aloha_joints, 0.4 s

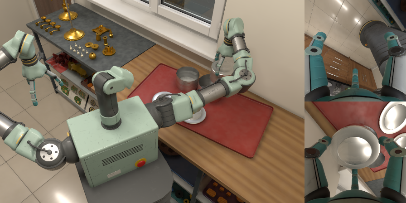R joints 60 97 -40 75 -147 142 50, 270 -704 1025, 0 0 -100, 57 82 0, 122, tips 0 -70 147, 60 34 147, -60 33 147. L joints 117 41 -85 109 -111 131 -65, 413 185 1116, 0 0 -100, 0 -100 0, 142, tips 0 82 147, 71 -41 147, -71 -41 147. Torso joints 314. Base. Camera -542 122 1919, 61 -30 -73, -44 -90 0
[2.036, 0.717, -1.480, 1.903, -1.929, 2.285, -1.140, 1.00, 0.000, 0.082, 0.147, 0.071, -0.041, 0.147, -0.071, -0.041, 0.147, 1.047, 1.689, -0.705, 1.317, -2.568, 2.472, 0.866, 0.86, 0.000, -0.070, 0.147, 0.060, 0.034, 0.147, -0.060, 0.033, 0.147, 0.314, 0.000, 0.000, 0.000]

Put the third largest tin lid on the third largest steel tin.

[2.036, 0.721, -1.478, 1.908, -1.928, 2.285, -1.138, 1.00, 0.000, 0.082, 0.147, 0.071, -0.041, 0.147, -0.071, -0.041, 0.147, 1.316, 1.442, -0.842, 1.337, -2.900, 2.727, 0.767, 0.76, 0.000, -0.042, 0.148, 0.022, 0.013, 0.145, -0.022, 0.013, 0.145, 0.314, 0.000, 0.000, 0.000]
